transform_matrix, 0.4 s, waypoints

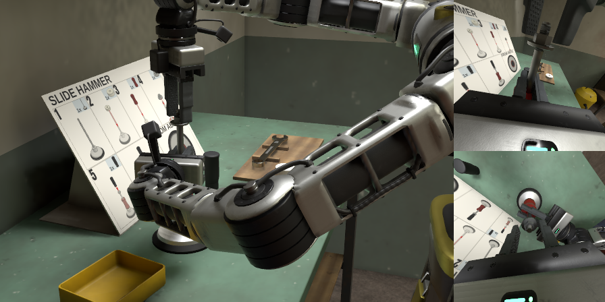R 500 -5 250, 0 0 -100, -71 71 0, 41. L 501 -24 168, 8 -100 -2, -100 -8 0, 12. Base. Camera 176 963 546, 22 -91 -34, -97 -24 -1
right matrix: -0.705 -0.709 0.004 0.500 -0.709 0.705 0.003 -0.005 -0.005 -0.001 -1.000 0.250; gripper: 0.041
left matrix: -0.002 -0.997 0.076 0.501 -0.015 -0.076 -0.997 -0.024 1.000 -0.003 -0.015 0.168; gripper: 0.012
base: 0.000 0.000 0.000

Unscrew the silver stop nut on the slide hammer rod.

right matrix: -0.994 -0.105 -0.002 0.502 -0.105 0.994 -0.002 -0.005 0.002 -0.002 -1.000 0.247
left matrix: 0.004 -0.997 0.078 0.500 -0.035 -0.078 -0.996 -0.022 0.999 0.001 -0.035 0.154; gripper: 0.000
